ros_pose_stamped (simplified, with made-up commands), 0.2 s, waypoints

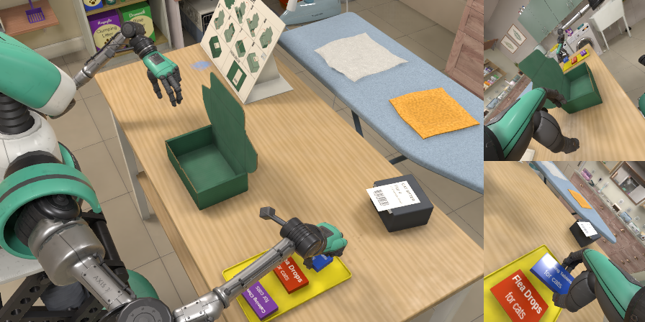R 559 -411 67, 0 0 -100, 95 33 0, 46, tips 15 15 124, 23 78 125, 7 74 125, -10 41 57, -21 41 52. L 449 238 137, 7 -25 -97, -27 93 -26, 73, tips 15 -3 124, 24 -91 126, 6 -91 125, -10 -40 66, -22 -39 60. Base. Camera 131 -896 1026, 31 63 -71, 88 -47 -3
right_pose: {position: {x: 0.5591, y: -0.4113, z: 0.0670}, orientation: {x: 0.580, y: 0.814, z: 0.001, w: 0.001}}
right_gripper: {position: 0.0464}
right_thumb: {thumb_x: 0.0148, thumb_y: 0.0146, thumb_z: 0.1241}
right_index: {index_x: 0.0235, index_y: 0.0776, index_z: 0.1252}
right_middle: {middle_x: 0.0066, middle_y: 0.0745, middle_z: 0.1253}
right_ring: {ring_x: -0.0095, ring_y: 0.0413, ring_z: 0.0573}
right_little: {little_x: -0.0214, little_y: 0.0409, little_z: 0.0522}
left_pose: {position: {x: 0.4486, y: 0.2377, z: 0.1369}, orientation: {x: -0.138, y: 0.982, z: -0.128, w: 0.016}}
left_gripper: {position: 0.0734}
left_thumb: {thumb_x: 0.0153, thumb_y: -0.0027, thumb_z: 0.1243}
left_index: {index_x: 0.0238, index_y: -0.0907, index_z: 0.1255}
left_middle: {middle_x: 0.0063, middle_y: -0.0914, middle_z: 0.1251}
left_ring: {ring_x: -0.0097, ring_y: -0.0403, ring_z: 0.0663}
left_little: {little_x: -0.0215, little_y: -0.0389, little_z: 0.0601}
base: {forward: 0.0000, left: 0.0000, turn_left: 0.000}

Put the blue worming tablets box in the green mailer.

right_pose: {position: {x: 0.5050, y: -0.3322, z: 0.0917}, orientation: {x: 0.583, y: 0.812, z: 0.001, w: 0.000}}
right_gripper: {position: 0.0319}
right_thumb: {thumb_x: 0.0158, thumb_y: 0.0285, thumb_z: 0.1221}
right_index: {index_x: 0.0228, index_y: 0.0715, index_z: 0.1245}
right_middle: {middle_x: 0.0064, middle_y: 0.0663, middle_z: 0.1234}
right_ring: {ring_x: -0.0107, ring_y: 0.0421, ring_z: 0.0566}
right_little: {little_x: -0.0217, little_y: 0.0416, little_z: 0.0507}
left_pose: {position: {x: 0.4483, y: 0.2379, z: 0.1369}, orientation: {x: -0.138, y: 0.982, z: -0.129, w: 0.016}}
left_gripper: {position: 0.0737}
left_thumb: {thumb_x: 0.0154, thumb_y: -0.0025, thumb_z: 0.1243}
left_index: {index_x: 0.0239, index_y: -0.0907, index_z: 0.1255}
left_middle: {middle_x: 0.0063, middle_y: -0.0917, middle_z: 0.1251}
left_ring: {ring_x: -0.0096, ring_y: -0.0404, ring_z: 0.0664}
left_little: {little_x: -0.0203, little_y: -0.0382, little_z: 0.0597}
base: {forward: 0.0000, left: 0.0001, turn_left: 0.001}
